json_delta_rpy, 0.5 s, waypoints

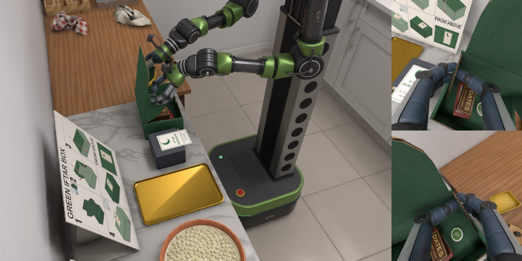R 554 -103 1015, 69 -36 -63, -53 -84 -11, 0, tips 0 -3 141, 12 6 146, -12 17 145. L 557 96 1012, 77 15 -62, 24 -97 7, 0, tips 0 5 142, 12 -6 146, -12 -13 144. Base. Camera 753 1055 1837, -24 -65 -72, -94 35 0

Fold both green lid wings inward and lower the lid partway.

{"right": {"position": {"x": 0.0, "y": 1.5, "z": -1.6}, "rotation": {"roll": 0.0, "pitch": 0.3, "yaw": 0.0}, "grip": 0.06, "thumb": {"thumb_x": 0.0, "thumb_y": -6.1, "thumb_z": 0.0}, "index": {"index_x": 0.0, "index_y": 5.2, "index_z": -0.1}, "middle": {"middle_x": 0.0, "middle_y": 5.9, "middle_z": -0.4}}, "left": {"position": {"x": -1.7, "y": -1.8, "z": -2.9}, "rotation": {"roll": 0.2, "pitch": 0.3, "yaw": -0.4}, "thumb": {"thumb_x": 0.0, "thumb_y": -13.1, "thumb_z": -6.4}, "index": {"index_x": 0.0, "index_y": 32.0, "index_z": -22.0}, "middle": {"middle_x": 0.0, "middle_y": 3.9, "middle_z": -1.5}}, "base": {"forward": -0.2, "left": -0.1, "turn_left": 0.0}}
